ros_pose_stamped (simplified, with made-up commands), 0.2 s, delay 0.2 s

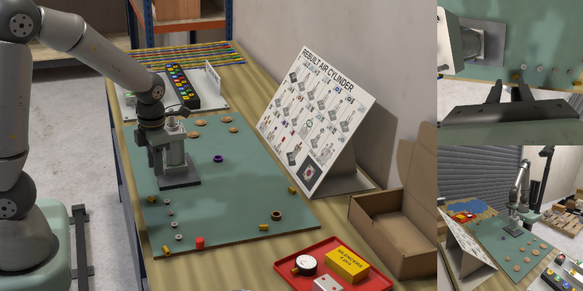R 379 138 967, 0 1 -100, 21 -98 -1, 35. Base. Camera 244 -1004 1667, 23 84 -49, 96 -26 -1
pose: {position: {x: 0.3792, y: 0.1383, z: 0.9672}, orientation: {x: -0.995, y: -0.104, z: 0.002, w: 0.004}}
gripper: {position: 0.0347}
base: {forward: 0.0000, left: 0.0000, turn_left: 0.000}

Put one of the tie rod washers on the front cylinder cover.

pose: {position: {x: 0.3953, y: 0.1003, z: 0.9180}, orientation: {x: -0.991, y: -0.130, z: 0.002, w: 0.001}}
gripper: {position: 0.0287}
